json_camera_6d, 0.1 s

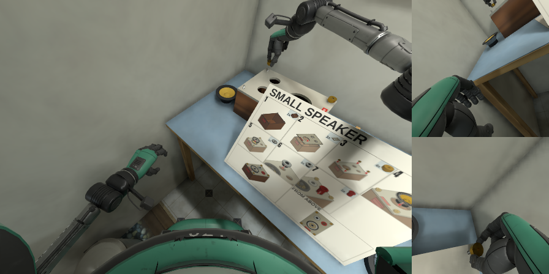R 266 -313 627, 2 57 82, -8 -82 57, 11, tips 15 28 124, 15 61 125, 6 45 62, -10 42 56, -22 42 51. L -172 94 581, 15 19 97, -34 93 -13, 46, tips 15 -17 124, 21 -77 125, 4 -77 125, -13 -77 121, -27 -79 109. Base. Head 0 50. Camera 527, -1 -56 -83
{"right": {"position": [0.266, -0.313, 0.627], "rotation": [-0.997, 0.076, -0.033, -0.081, -0.821, 0.565], "gripper": 0.011, "thumb": [0.015, 0.028, 0.124], "index": [0.015, 0.061, 0.125], "middle": [0.006, 0.045, 0.062], "ring": [-0.010, 0.042, 0.056], "little": [-0.022, 0.042, 0.051]}, "left": {"position": [-0.172, 0.094, 0.581], "rotation": [0.927, 0.313, -0.207, -0.343, 0.931, -0.127], "gripper": 0.046, "thumb": [0.015, -0.017, 0.124], "index": [0.021, -0.077, 0.125], "middle": [0.004, -0.077, 0.125], "ring": [-0.013, -0.077, 0.121], "little": [-0.027, -0.079, 0.109]}, "base": [0.000, 0.000, 0.000], "head": [-0.002, 0.872]}

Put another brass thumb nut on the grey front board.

{"right": {"position": [0.265, -0.312, 0.629], "rotation": [-0.997, 0.075, -0.032, -0.080, -0.824, 0.561], "gripper": 0.000, "thumb": [0.017, 0.042, 0.120], "index": [0.017, 0.047, 0.121], "middle": [0.006, 0.045, 0.062], "ring": [-0.010, 0.042, 0.057], "little": [-0.021, 0.042, 0.051]}, "left": {"position": [-0.172, 0.094, 0.581], "rotation": [0.927, 0.314, -0.207, -0.343, 0.931, -0.126], "gripper": 0.046, "thumb": [0.015, -0.017, 0.124], "index": [0.021, -0.078, 0.126], "middle": [0.004, -0.078, 0.125], "ring": [-0.013, -0.077, 0.121], "little": [-0.028, -0.079, 0.109]}, "base": [0.000, 0.000, 0.000], "head": [-0.002, 0.872]}
